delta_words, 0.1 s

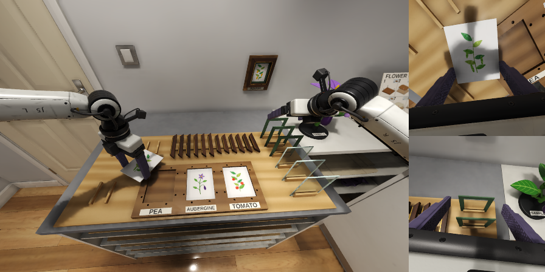R 338 329 469, 2 72 70, 100 0 -3, 116. L -254 432 284, -3 100 -5, 90 1 -44, 99. Base. Head 3 43. Camera 501, 0 68 73, 100 0 0

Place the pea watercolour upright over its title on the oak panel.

R right 0 L right 43 near 33 ccw 13 tipleft 1 close 6 B500500500
